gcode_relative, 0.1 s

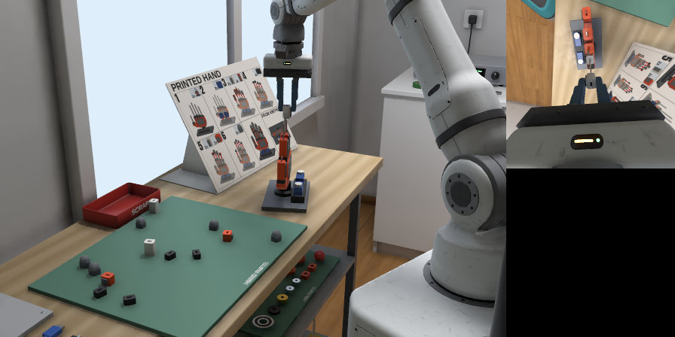R 663 -137 224, 0 0 -100, 73 68 0, 20. Base. Camera -359 812 600, 72 -59 -36, -64 -77 0

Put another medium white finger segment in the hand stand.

G91 G1 X-0.3 Y-0.1 Z-2.6 A0.0 B0.0 C0.0 S0.0
